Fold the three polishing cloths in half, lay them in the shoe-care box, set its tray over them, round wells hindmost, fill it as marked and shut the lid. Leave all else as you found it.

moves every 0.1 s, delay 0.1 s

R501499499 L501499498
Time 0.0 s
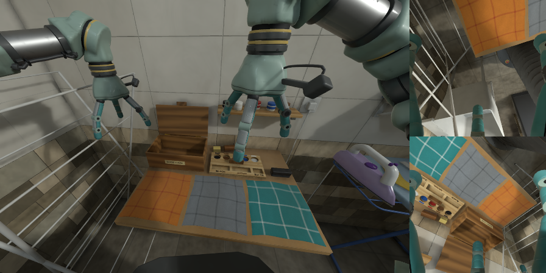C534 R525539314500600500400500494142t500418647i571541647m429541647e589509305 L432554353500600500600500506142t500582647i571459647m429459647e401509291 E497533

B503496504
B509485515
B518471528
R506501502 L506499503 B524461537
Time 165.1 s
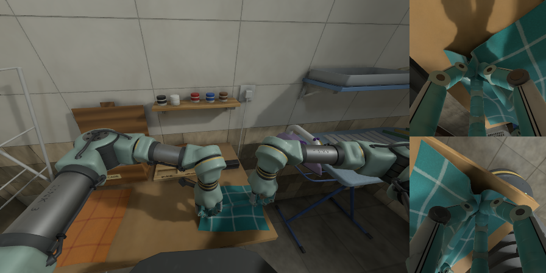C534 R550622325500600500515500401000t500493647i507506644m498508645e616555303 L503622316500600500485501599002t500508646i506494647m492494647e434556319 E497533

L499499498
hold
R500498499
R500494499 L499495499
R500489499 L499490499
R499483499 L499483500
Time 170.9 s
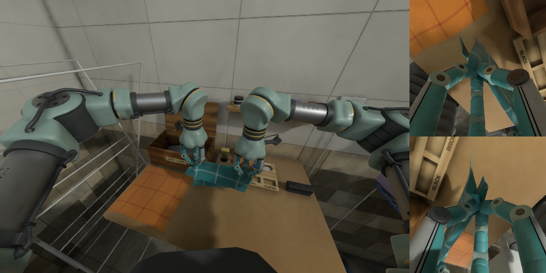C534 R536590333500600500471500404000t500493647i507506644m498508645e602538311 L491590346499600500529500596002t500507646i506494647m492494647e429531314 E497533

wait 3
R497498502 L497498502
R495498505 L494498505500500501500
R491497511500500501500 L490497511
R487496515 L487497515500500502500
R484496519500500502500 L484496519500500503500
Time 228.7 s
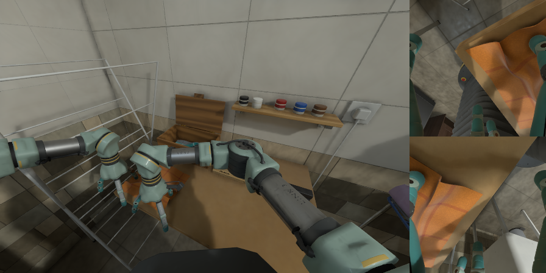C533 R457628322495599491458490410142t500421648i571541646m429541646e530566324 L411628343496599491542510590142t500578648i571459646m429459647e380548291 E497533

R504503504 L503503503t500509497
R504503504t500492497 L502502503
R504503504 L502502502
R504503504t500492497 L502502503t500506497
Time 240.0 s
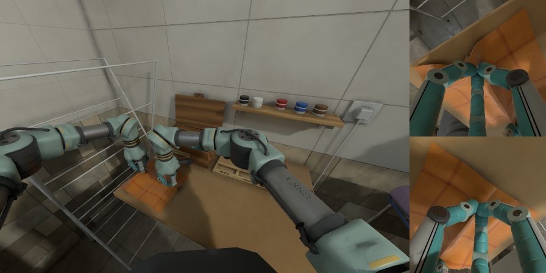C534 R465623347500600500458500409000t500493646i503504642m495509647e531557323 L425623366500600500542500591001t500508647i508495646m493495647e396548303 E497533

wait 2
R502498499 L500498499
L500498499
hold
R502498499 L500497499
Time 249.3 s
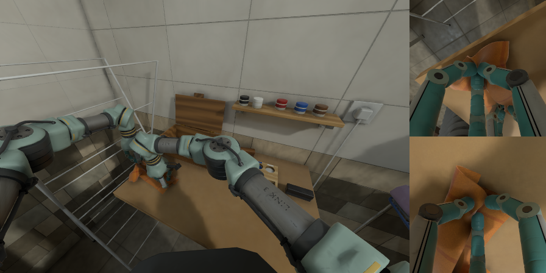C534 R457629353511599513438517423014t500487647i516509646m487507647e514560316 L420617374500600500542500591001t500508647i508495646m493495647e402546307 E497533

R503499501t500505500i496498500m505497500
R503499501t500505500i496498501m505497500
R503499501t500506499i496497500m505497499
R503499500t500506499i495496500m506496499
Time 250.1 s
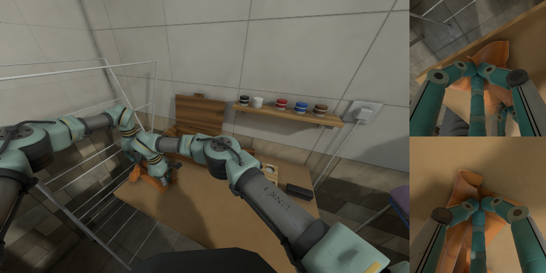C534 R457629354511599513438517423003t500493648i510507649m492506649e514560316 L420617374500600500542500591001t500508647i508495646m493495647e402546307 E497533

Rt500528481i469481473m533479472
Rt500530479i467480470m535478468
L501498499
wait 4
R502498498
R503496498499499500500
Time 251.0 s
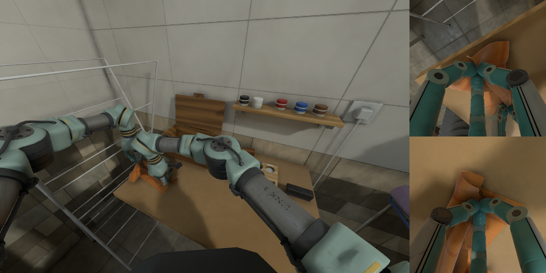C534 R457629354511599513438517423001t500494648i508506647m493507648e514559316 L420617374500600500542500591001t500508647i508495646m493495647e402546307 E497533

R504493498498498501500
R505490497498497501500 L501497498
R505487497497496502500 L501496498500499501500
R505486497497496502500
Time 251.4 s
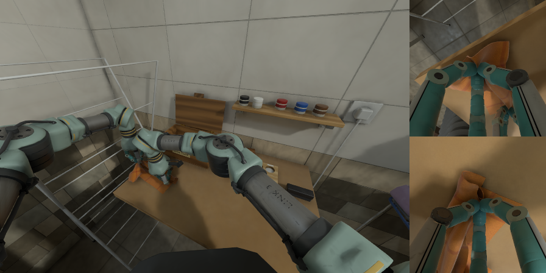C534 R458627354510599512440515421001t500494648i508506647m494507648e515558317 L420617374500600500542500591001t500508647i508495646m493495647e402546307 E497533

R506485498497495502500
R506484498497495502500 L501497499
R505485497497496502500
R504487497497497502500 L501497499
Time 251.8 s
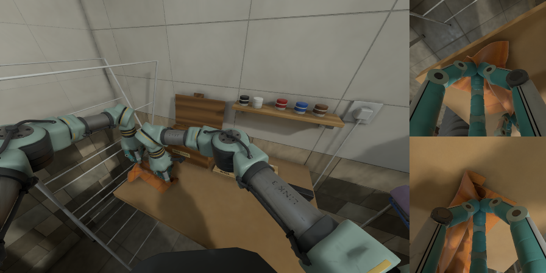C534 R459621354506599508445510417001t500494648i508506647m494507648e519555319 L420616374499600500541500591001t500508647i508495646m493495647e402546307 E497533

R505490498497497501500
R504492499498498501500 L500497498501500500500
hold
R502497498
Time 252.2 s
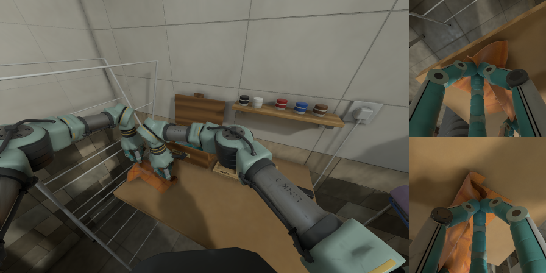C534 R460619354505600505447507416001t500495648i508506647m494507648e521553319 L420616374500600500542500591001t500508647i508495646m493495647e401546306 E497533

hold
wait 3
R502495498 L504496497
R502490498 L507493496
R503483499500499500500 L510488495
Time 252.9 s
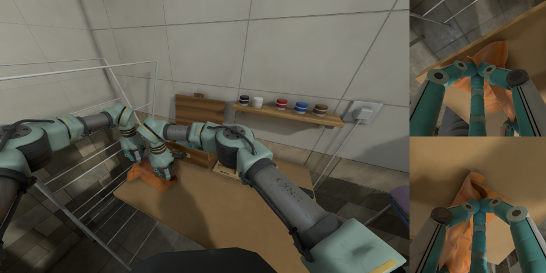C534 R460618353505600505447507416001t500495648i508506647m494507648e521552319 L421616374500600500541500591001t500508647i508495646m493495647e401545306 E497533

R505478499500498501500 L512483494500500501500
R509473500501498502500i468480471 L513478495500499502500
R513470500501497502500 L513473497501499502500
R517468500501497502500 L514471498501498502500
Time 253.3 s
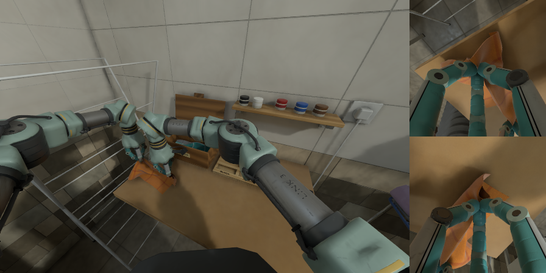C534 R462611354503600506448507415000t500495648i508506647m494507648e525547320 L424610373498600501541500591001t500508647i508495646m493495647e402541306 E497533

R518469500501496503500 L515470497501498502500
R520469501501496503500 L518471497502498503500
R522471501501496503500 L520471496502498503500
R524472501501495503500 L522472496502498503500
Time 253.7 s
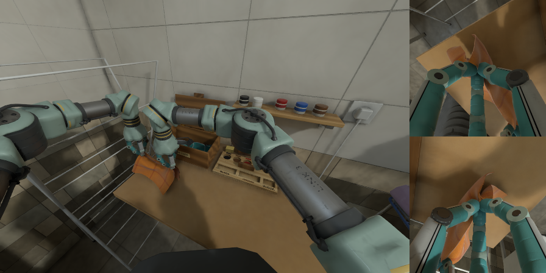C534 R467600354500600508452507412000t500494648i508506647m494507648e534540322 L429600373495600503539499592001t500508647i508495646m493495647e405534306 E497533

R525474501501495504500 L523473496502497503500
R527476502501495504500e532493504 L524475496502497504500
R528478502501494504500 L525477496502497504500
R529479502501494504500 L526479496502497504500
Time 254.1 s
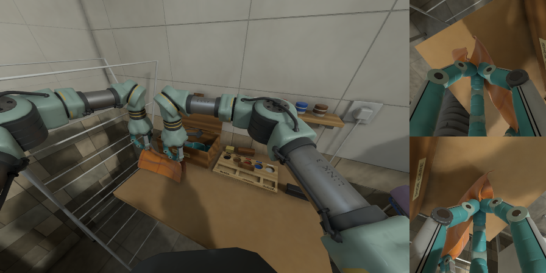C534 R476592355495599509457506410000t500494648i508506647m494507648e545536323 L437592372491600505536499593001t500508647i508495646m493495647e409528306 E497533

R529480502501493505500 L527481496502497504500
R530482502501493505500 L528482496502497504500
R531484502502493505500 L529483496503497504500
R531486502502494505500 L527485496503497504500
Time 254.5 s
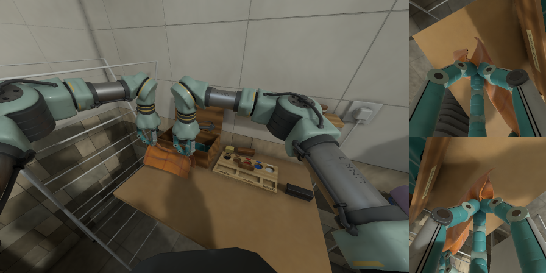C534 R485585357489599510465505407000t500494648i508506647m494506648e558534323 L445586371486599507533498594001t500508647i508495646m493495647e416524307 E497533

R528488502501495504500 L525488496502497504500
R522491501501496503500 L520491496
R516494501501497502500 L515494497501499502500
R509496500 L508496498501499501500
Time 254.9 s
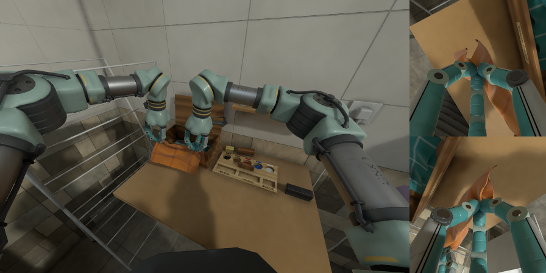C534 R494582358483598511470505405000t500494648i508506647m494506648e568534322 L453582370482598509530497595001t500508647i508495646m493495647e422521308 E497533

hold
L501498498
hold
hold
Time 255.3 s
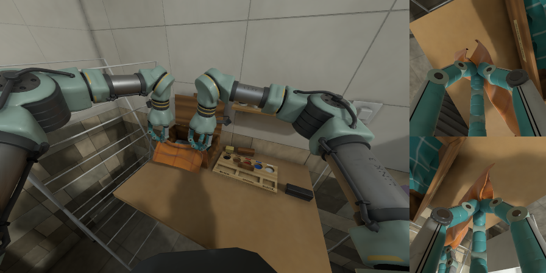C534 R495581358482598511471505404000t500494648i508506647m494506648e569534322 L455581370481598509529497596001t500508647i508495646m493495647e423521308 E497533

hold
hold
R500499498
hold
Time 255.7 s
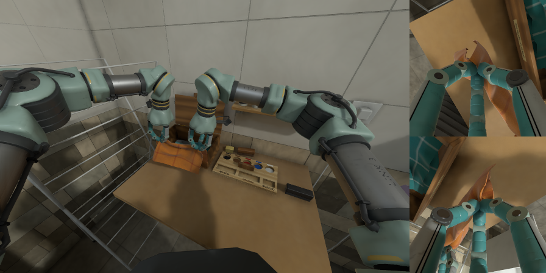C534 R495581358482598511471505405000t500494648i508506647m494506648e569534322 L455581370481598509529497596001t500508647i508495646m493495647e423521308 E497533

hold
hold
hold
B502503497
B508513485
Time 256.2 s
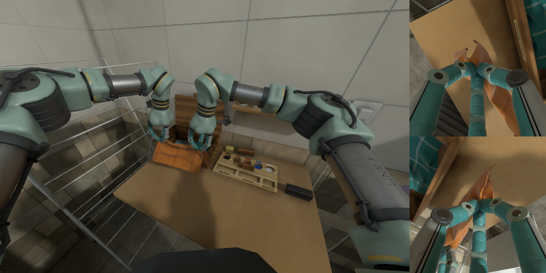C534 R495581358482598511471505405000t500494648i508506647m494506648e569534322 L455581370481598509529497596001t500508647i508495646m493495647e423521308 E497533

R499499500 B516526470
B522536460
B523538458
B519532465
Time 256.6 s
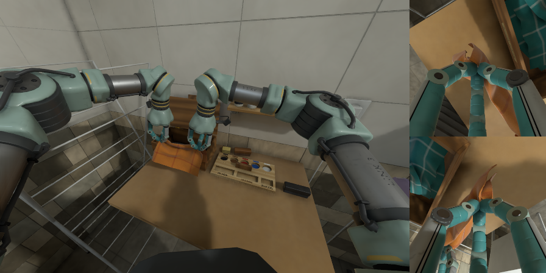C534 R494581359482598511471505405000t500494648i508506647m494506648e567534323 L454581371481598509529497596001t500508647i508495646m493495647e421521311 E497533

B511518480
hold
hold
hold
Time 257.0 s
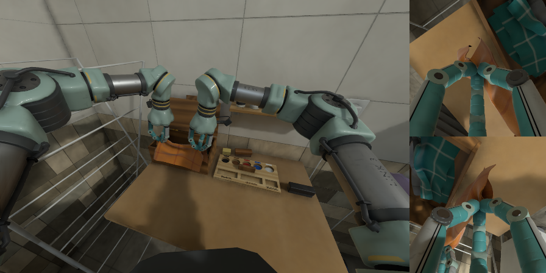C534 R497582357483598511471505404000t500494648i508506647m494506648e572534321 L456581369481598509529497596001t500508647i508495646m493495647e425520307 E497533

hold
hold
hold
hold
